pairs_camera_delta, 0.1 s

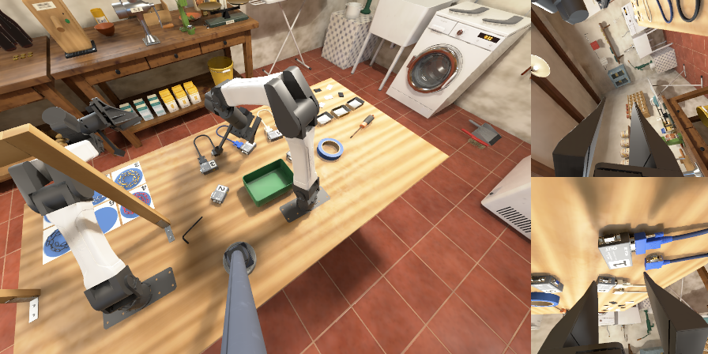R -85 -161 756, 32 8 94, -84 -44 32, 66. L -483 -221 663, 78 -56 27, -34 -2 94, 38. Camera 630, 0 -52 -85

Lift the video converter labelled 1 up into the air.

R: position x=+4 y=+3 z=+18 rotation rx=+0.7 ry=-0.7 rz=+0.3 grip=+1
